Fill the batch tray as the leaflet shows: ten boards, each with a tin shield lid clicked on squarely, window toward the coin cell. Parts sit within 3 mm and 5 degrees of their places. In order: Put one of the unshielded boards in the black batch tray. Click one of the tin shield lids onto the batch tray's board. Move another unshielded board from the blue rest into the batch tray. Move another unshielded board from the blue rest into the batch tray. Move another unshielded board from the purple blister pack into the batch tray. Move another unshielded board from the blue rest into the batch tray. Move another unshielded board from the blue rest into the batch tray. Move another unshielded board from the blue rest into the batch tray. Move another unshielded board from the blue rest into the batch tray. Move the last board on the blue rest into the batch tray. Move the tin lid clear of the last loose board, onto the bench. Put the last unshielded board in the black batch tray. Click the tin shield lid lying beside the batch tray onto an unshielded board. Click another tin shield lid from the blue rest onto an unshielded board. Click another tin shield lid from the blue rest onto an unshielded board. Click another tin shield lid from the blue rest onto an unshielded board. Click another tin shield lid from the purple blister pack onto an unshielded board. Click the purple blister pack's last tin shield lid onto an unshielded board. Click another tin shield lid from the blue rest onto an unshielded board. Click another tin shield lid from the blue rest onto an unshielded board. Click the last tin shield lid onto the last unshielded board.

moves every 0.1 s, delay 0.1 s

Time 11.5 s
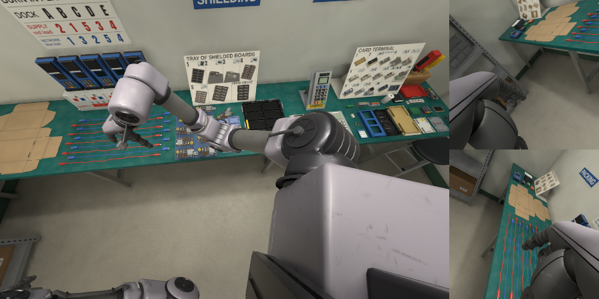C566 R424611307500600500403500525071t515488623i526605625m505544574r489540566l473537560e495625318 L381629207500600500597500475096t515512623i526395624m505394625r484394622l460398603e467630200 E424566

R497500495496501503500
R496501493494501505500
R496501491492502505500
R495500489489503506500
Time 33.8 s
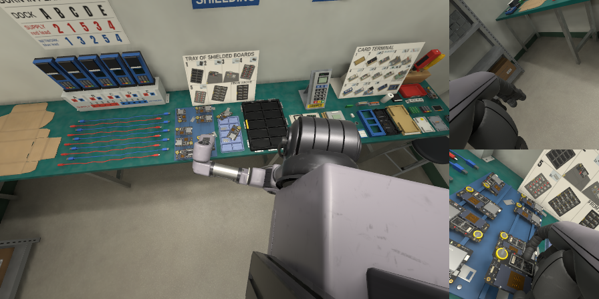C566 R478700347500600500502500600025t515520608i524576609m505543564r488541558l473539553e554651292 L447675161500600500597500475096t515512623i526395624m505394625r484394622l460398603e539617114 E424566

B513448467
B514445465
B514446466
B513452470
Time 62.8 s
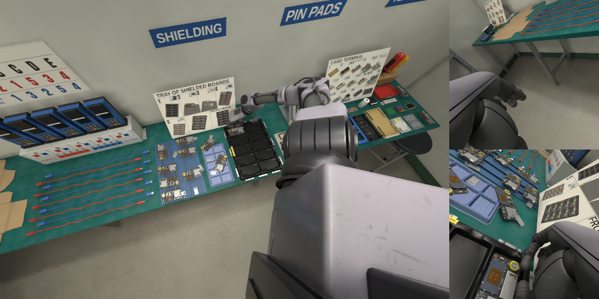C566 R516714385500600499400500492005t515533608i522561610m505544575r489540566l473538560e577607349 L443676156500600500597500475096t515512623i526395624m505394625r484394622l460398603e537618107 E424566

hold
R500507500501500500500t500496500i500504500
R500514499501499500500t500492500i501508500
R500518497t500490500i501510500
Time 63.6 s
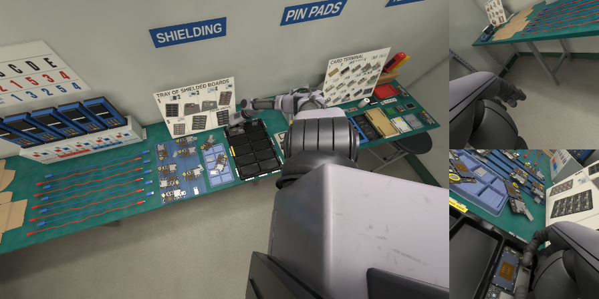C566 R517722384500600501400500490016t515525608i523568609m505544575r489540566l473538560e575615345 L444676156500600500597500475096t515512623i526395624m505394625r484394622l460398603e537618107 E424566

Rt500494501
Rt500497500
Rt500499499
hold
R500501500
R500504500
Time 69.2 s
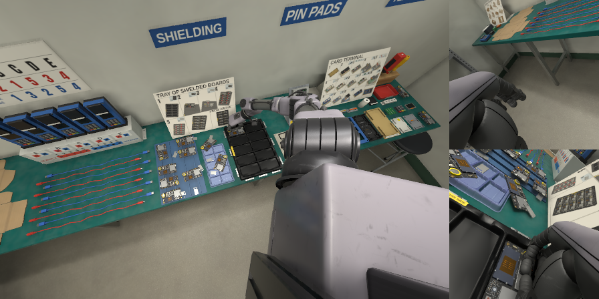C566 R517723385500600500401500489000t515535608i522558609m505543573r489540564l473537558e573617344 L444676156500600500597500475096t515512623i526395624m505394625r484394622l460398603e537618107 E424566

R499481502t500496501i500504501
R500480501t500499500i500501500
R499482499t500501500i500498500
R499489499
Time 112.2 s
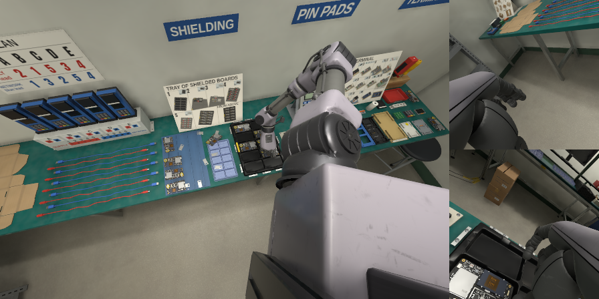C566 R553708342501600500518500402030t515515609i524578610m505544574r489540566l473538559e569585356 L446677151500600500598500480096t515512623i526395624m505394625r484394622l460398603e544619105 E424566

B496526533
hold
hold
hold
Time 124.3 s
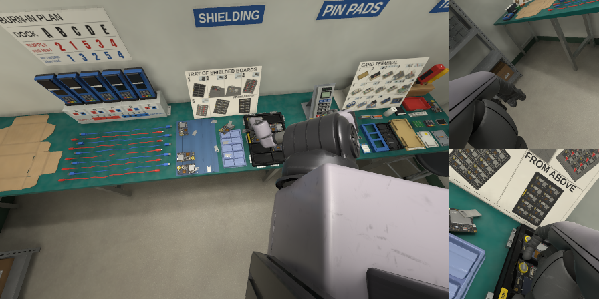C566 R535717379496600501503499600030t516515609i524577610m505543572r489540565l473537558e596620324 L444676157500600500597500476096t515512623i526395624m505394625r484394622l460398603e538618109 E424566

R451497479t500501500
R452497479
R451497480499500499500
R450498480
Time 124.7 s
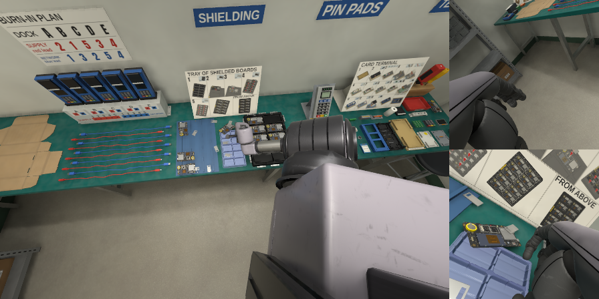C566 R514715370497600501504499600029t516516609i524577610m505544575r489540566l473538559e584635315 L444676157500600500597500476096t515512623i526395624m505394625r484394622l460398603e538618109 E424566

R450498479
R452499479500501499500
R451499479
R450500479
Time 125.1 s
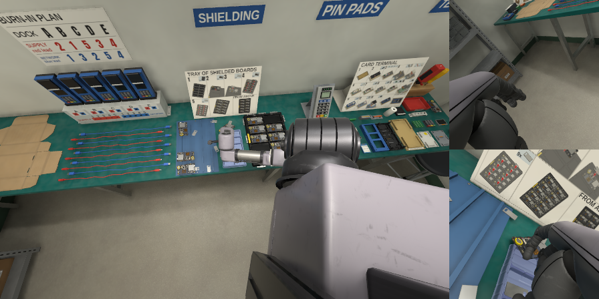C566 R492715361498600501505499600029t516516608i524577610m505544575r489540566l473538559e565647303 L444676157500600500597500476096t515512623i526395624m505394625r484394622l460398603e538618109 E424566

R452500480
R451500479
R451500479500501499500
R451500480
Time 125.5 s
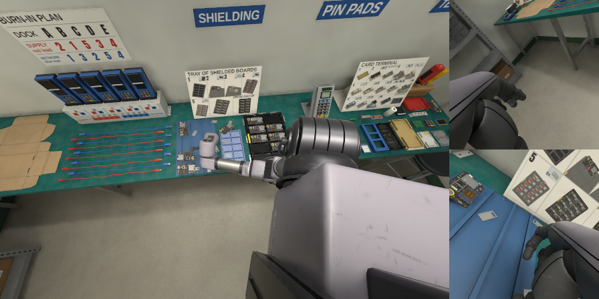C566 R472715352499600501505499600029t516516608i524577610m505544575r489540566l473538559e545652293 L444676157500600500597500476096t515512623i526395624m505394625r484394622l460398603e538618109 E424566

R450501480
R452502480
R454502480499500499500
R461503483
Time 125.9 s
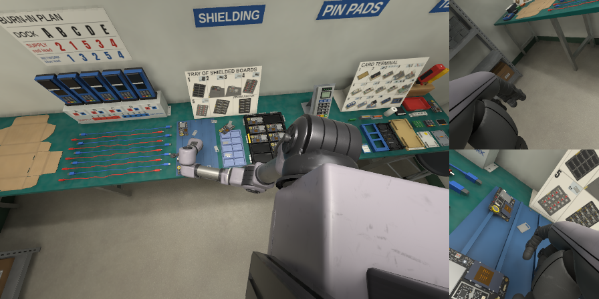C566 R451715343500600500505500600029t516516608i524577610m505544575r489540566l473538559e524651287 L444676157500600500597500476096t515512623i526395624m505394625r484394622l460398603e538618109 E424566

R470504488
R483504493
R494502497
hold
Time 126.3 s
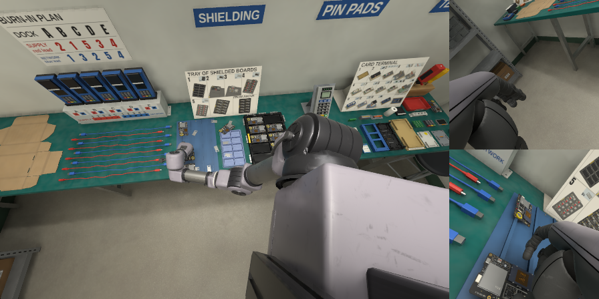C566 R442717339501600500506500600029t516516608i524577610m505544575r489540566l473538559e515648285 L444676157500600500597500476096t515512623i526395624m505394625r484394622l460398603e538618109 E424566

hold
hold
R500508501500501500500
R501515501
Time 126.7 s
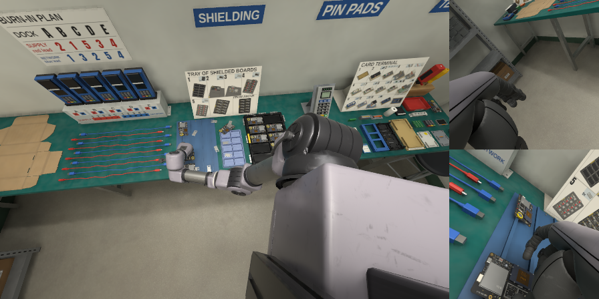C566 R442718339500600500506500600029t516516608i524577610m505544575r489540566l473538559e514648286 L444676157500600500597500476096t515512623i526395624m505394625r484394622l460398603e538618109 E424566

R501515501
R500511500
R500506500
hold
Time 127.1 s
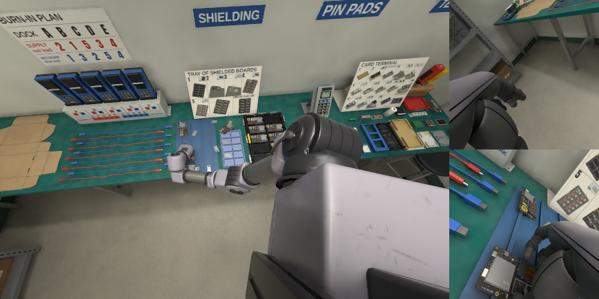C566 R442723340500600500506500600029t516516608i524577610m505544575r489540566l473538559e513648286 L444676157500600500597500476096t515512623i526395624m505394625r484394622l460398603e538618109 E424566

hold
Rt500504500i500498500
Rt500507500i500495500
Ri500498500
Rt500501500
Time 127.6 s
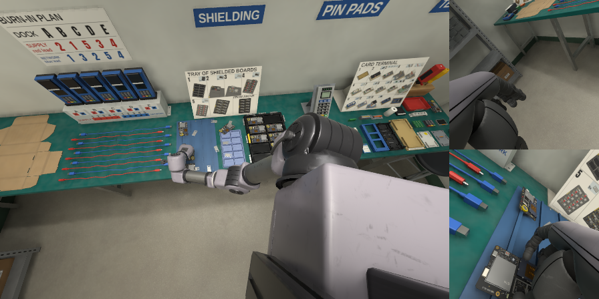C566 R442723340500600500506500600026t515518609i524576610m505544575r489540566l473538559e513648286 L444676157500600500597500476096t515512623i526395624m505394625r484394622l460398603e538618109 E424566

Rt501503499i500497499m500500498r500500499l500500499
Rt501504499i500495499m500500497r500500497l500500497
R500500500t500505499m500500497
R500496500m500500497r500500497l500500498
R500491500m500500497r500500497l500500498
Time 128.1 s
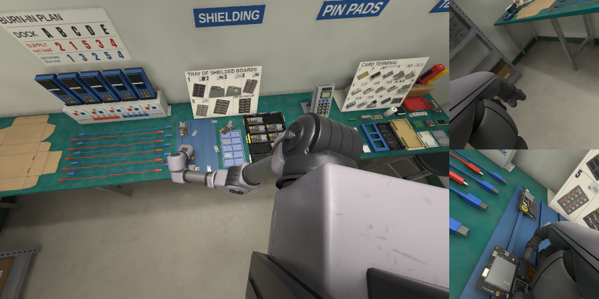C566 R443723340500600500506500600026t515519609i524575610m505544571r489540563l473538557e513648286 L444676157500600500597500476096t515512623i526395624m505394625r484394622l460398603e538618109 E424566

R500486500m500500497l500500498
R500484500m500500497r500500497l500500498
R500489500
Rt501504499m500500497r500501498l500501498
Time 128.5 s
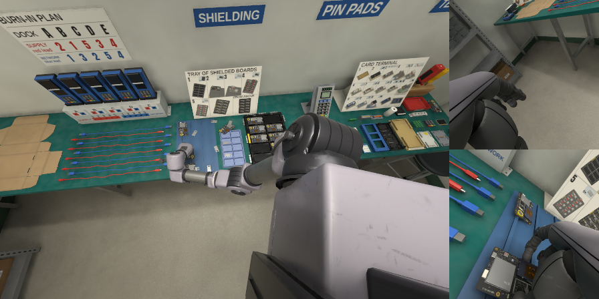C566 R443717340500600500506500600026t515519609i524576610m505544568r489540560l473538554e515649285 L444676157500600500597500476096t515512623i526395624m505394625r484394622l460398603e538618109 E424566

hold
hold
R507497501499494500500m500500499r500501499l500501499
R515495502499487500500
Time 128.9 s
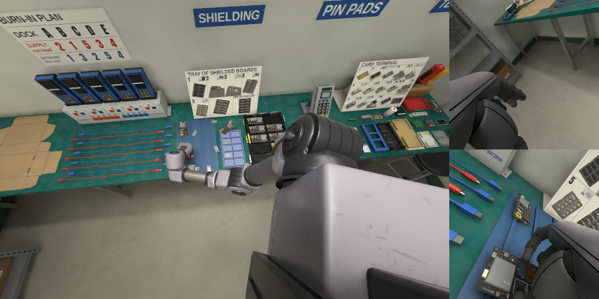C566 R443716340500600499505500600026t515519609i524576610m505544565r488541558l473539553e517649285 L444676157500600500597500476096t515512623i526395624m505394625r484394622l460398603e538618109 E424566

R528497504500479500500
R535498504500473500500
R541498505499468500500
R541498506499467500500
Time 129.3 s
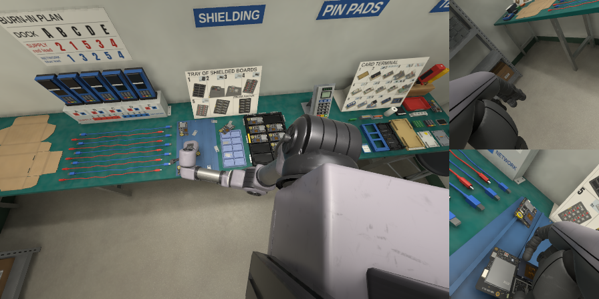C566 R455715341501600499472501596026t515519609i524576610m505544565r488542558l472539552e540653287 L444676157500600500597500476096t515512623i526395624m505394625r484394622l460398603e538618108 E424566

R542498506499466500500
R541498505499467500500
R540499505499467500500
R540500505499467500500
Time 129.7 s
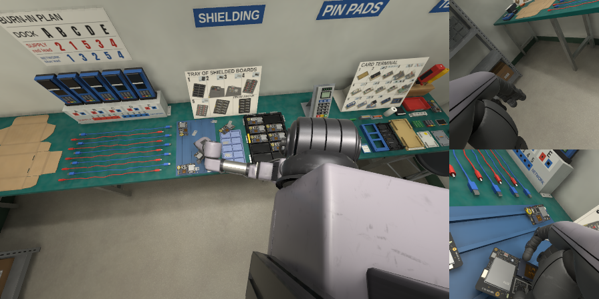C566 R473714343502600499429502571025t515519609i524576610m505544565r488542558l472539552e566648298 L444676157500600500597500476096t515512623i526395624m505394625r484394622l460398603e538618108 E424566

R541500505498467501500
R542500506498467501500
R542500506498467500500
R541500506498467500500
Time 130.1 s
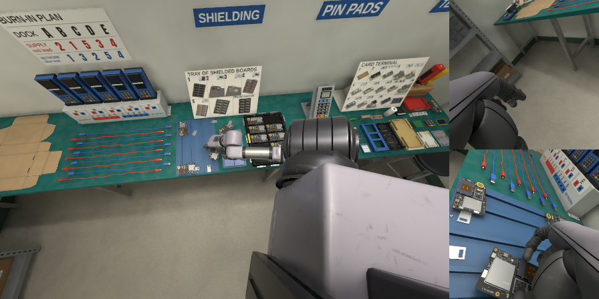C566 R490714345502600499404502528025t515519608i524576610m505544565r488542558l472539552e586633317 L444676157500600500597500476096t515512623i526395624m505394625r484394622l460398603e538618108 E424566

R542501506498466500500
R542501507498467500500
R540501507498468499500
R538501506498470499500
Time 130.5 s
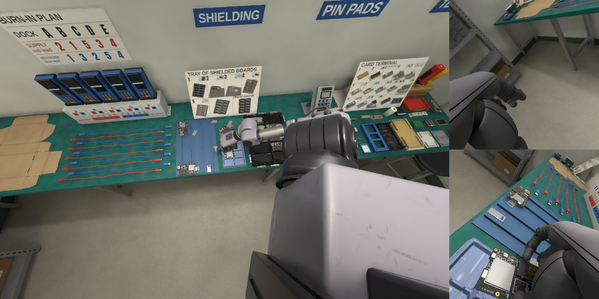C566 R508714347503600499402503479025t515519608i524576610m505544565r488542558l472539552e590612338 L444676157500600500597500476096t515512623i526395624m505394625r484394622l460398603e538618109 E424566

R539501506498469499500
R539501506497468499500
R539501506497467500500
R540501506497467500500
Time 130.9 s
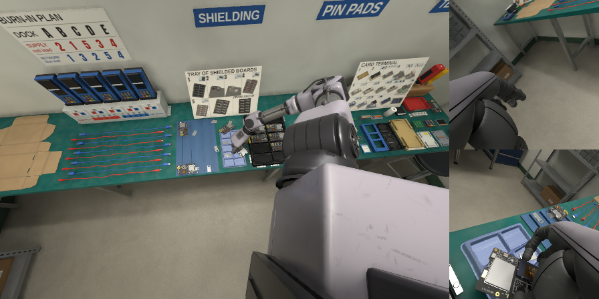C566 R525715349504600499422502437026t515519608i524576610m505544565r488542558l472539552e585601349 L444676157500600500597500476096t515512623i526395624m505394625r484394622l460398603e538618109 E424566

R542502507497467500500
R542503507498467499500
R540504506498467499500
R539505506498469499500
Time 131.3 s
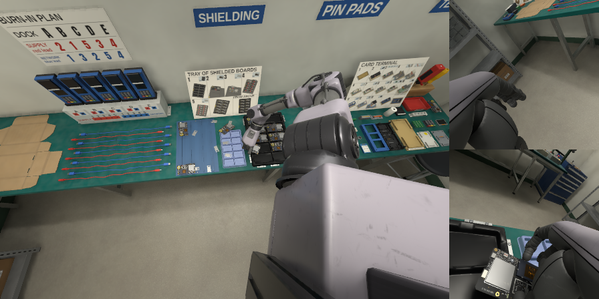C566 R542716351503600498462500408026t515519608i524576610m505544565r488542558l472539552e584602349 L444676157500600500597500476096t515512623i526395624m505394625r484394622l460398603e538618109 E424566

R533506505498475499500
R524506504499482499500
R513505502500489499500
hold
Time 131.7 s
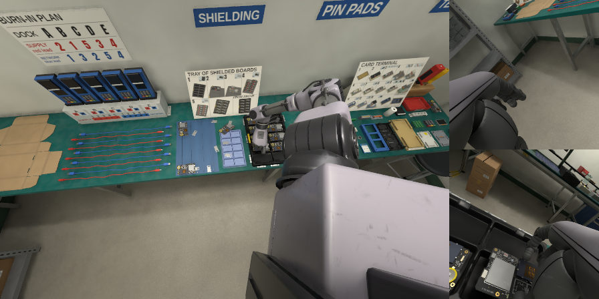C566 R555718353504600497495497400026t515519608i524576610m505544565r488542558l472539552e585606346 L444676157500600500597500476096t515512623i526395624m505394625r484394622l460398603e538618109 E424566

hold
R500500501
hold
R500504502500500498500
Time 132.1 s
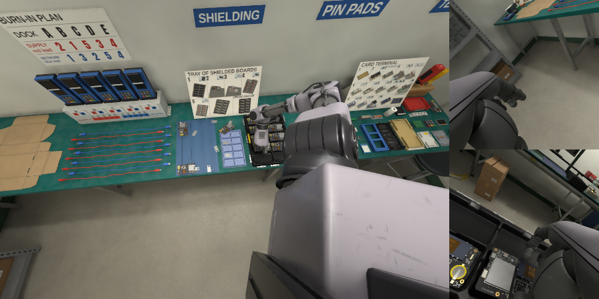C566 R555719353505600497496498400026t515519608i524576610m505544565r488542558l472539552e585607346 L444676157500600500597500476096t515512623i526395624m505394625r484394622l460398603e538618109 E424566

R499509502499500496500
R499511501499500496500
R500511500
Rt501501500i500498500
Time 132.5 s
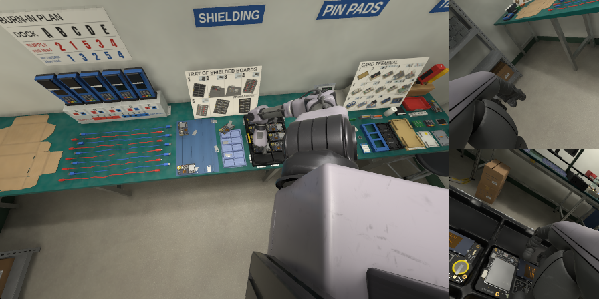C566 R555723354509600496496497400026t515519608i524576610m505544565r488542558l472539552e582614342 L444676157500600500597500476096t515512623i526395624m505394625r484394622l460398603e538618109 E424566

Rt500499500i500501500
hold
Ri500501500
Rt500498500i500502500
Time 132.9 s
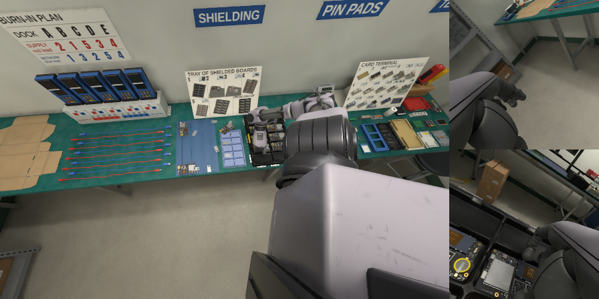C566 R555723354509600497496497400026t515519608i524577610m505544565r488542558l472539552e583615342 L444676157500600500597500476096t515512623i526395624m505394625r484394622l460398603e538618109 E424566

Rt500496501i500502501
Ri500502501
Rt500495501
R500500500i500502501
R497494499t500495501
R493486499t500496501
R478485494500499501500t500499500i500499499m500500503r500499502l500499502
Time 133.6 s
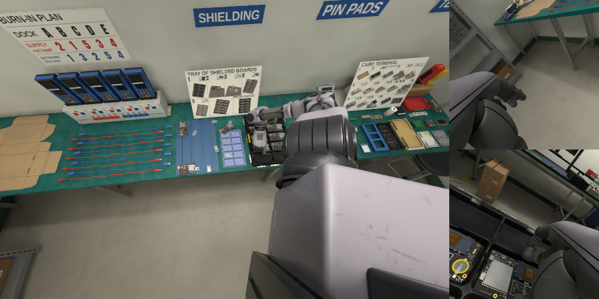C566 R554721353509600497496497400032t515514609i524579611m505544565r488542558l472539552e583611344 L444676157500600500597500476096t515512623i526395624m505394625r484394622l460398603e538618109 E424566

R460488487t500502500m500500506r500499505l500499504
R448492483i500498499m500500506r500499506l500499505
R445494483500500502500m500500505r500499505l500499505
R446496483m500500504r500499503
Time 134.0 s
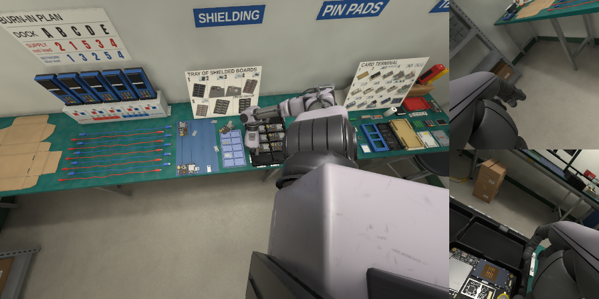C566 R537716348508600497497497400030t515515609i524577610m505544571r489541563l473538556e579616343 L444676157500600500597500476096t515512623i526395624m505394625r484394622l460398603e538618109 E424566

R447497483500499501500r500500502l500500502
R445498482500499502500
R446498483r500500501
R447498484501500501500
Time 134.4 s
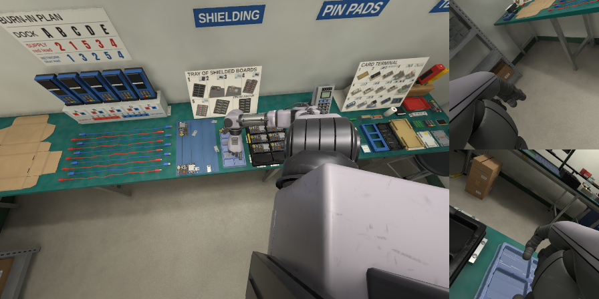C566 R513715341505600497498497400030t515516609i524577610m505544574r489540565l473538559e568630335 L444676157500600500597500476096t515512623i526395624m505394625r484394622l460398603e538618109 E424566

R446498483501499501500
R445499482
R446499483500499502500
R446500483
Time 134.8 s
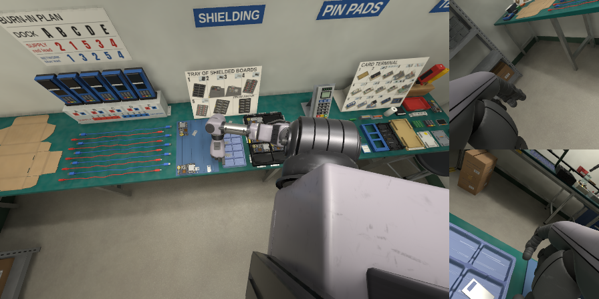C566 R490715333504600497499498400030t515516609i524577610m505544574r489540566l473538559e550642324 L444676157500600500597500476096t515512623i526395624m505394625r484394622l460398603e538618109 E424566

R446500483501500501500
R447500483501500501500
R446500483501499502500
R447501484
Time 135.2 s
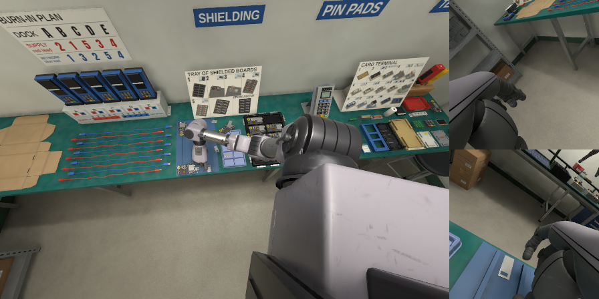C566 R467715326502600498500498400030t515516609i524577610m505544574r489540566l473538559e527646314 L444676157500600500597500476096t515512623i526395624m505394625r484394622l460398603e538618109 E424566

R448503484
R458504486501500501500
R470504490
R486503495501500501500
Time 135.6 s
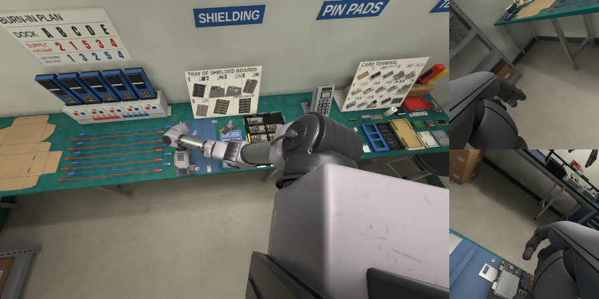C566 R447716319501600498501498400030t515516609i524577610m505544574r489540566l473538559e507641308 L444676157500600500597500476096t515512623i526395624m505394625r484394622l460398603e538618109 E424566

R495501499
hold
hold
R500508501501500501500
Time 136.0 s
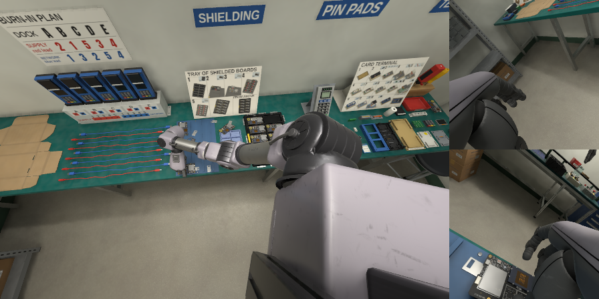C566 R444717319500600499501499400030t515516609i524577610m505544574r489540566l473538559e505641307 L444676157500600500597500476096t515512623i526395624m505394625r484394622l460398603e538618109 E424566

R500515501502500501500
R500515501
R500511501
R501506500
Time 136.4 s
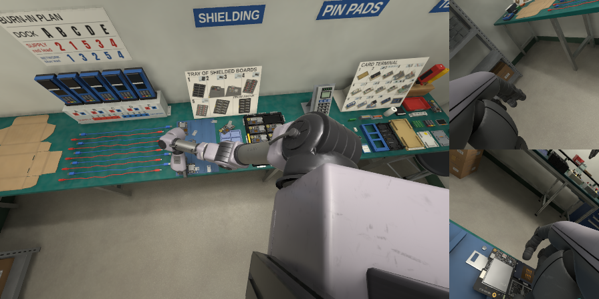C566 R444722319499600501501501400030t515516609i524577610m505544574r489540566l473538559e502639307 L444676157500600500597500476096t515512623i526395624m505394625r484394622l460398603e538618109 E424566

R500502500
hold
Rt500501500
Rt500504500
hold
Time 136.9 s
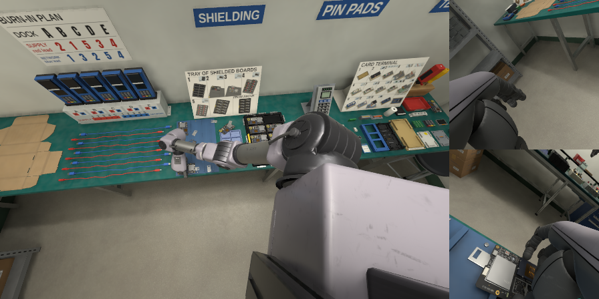C566 R444723319499600501501501400029t515516609i524577610m505544574r489540566l473538559e502639307 L444676157500600500597500476096t515512623i526395624m505394625r484394622l460398603e538618109 E424566

Rt500504500
Rt500505500
Rt500500499
Rt501502499i500497499m500500499r500500499l500500499
Rt501503499i500495499m500500497r500500497l500500497
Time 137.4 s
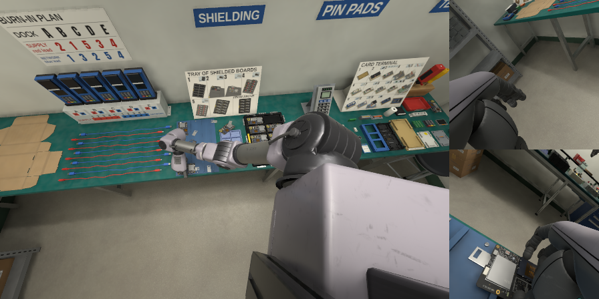C566 R444723319499600501501501400026t515520608i524578610m505544574r489540566l473538559e502639307 L444676157500600500597500476096t515512623i526395624m505394625r484394622l460398603e538618109 E424566

R500500500
R500496500m500500497r500500497l500500498
R500491500m500500497r500500497l500500498
R500486500t500505499i500496499m500500497l500500498
